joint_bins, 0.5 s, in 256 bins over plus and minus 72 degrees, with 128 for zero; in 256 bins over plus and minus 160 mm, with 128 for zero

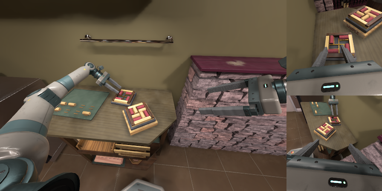R joints 56 52 -18 138 -83 86 7, 475 -167 1097, 35 68 -65, 92 -39 8, 128. L joints 66 52 -59 61 -62 84 -79, 703 374 880, 8 -73 -68, -99 -12 1, 58. Torso joints 634. Base. Camera 138 20 1367, 73 18 -66, 24 -97 0

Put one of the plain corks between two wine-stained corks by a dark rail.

128 128 128 128 128 128 128 255 114 158 129 171 122 91 169 123 128 128 128 128
